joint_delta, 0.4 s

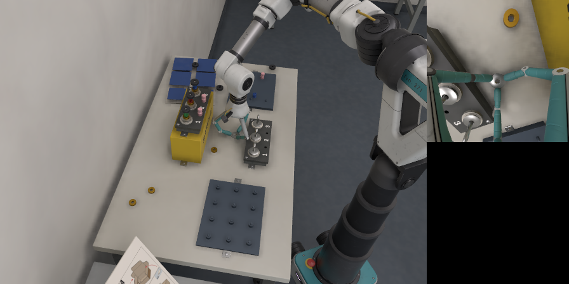R joints 64 89 -102 108 -104 54 -71, 297 -449 -20, 0 0 -100, 7 -100 0, 27, tips 0 -19 166, 18 10 167, -18 10 167. Torso joints 480. Base. Camera 743 461 1063, -25 -63 -74, -94 35 2

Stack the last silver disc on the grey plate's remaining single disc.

R527594550596522575676485t500503499i494497498m506497498
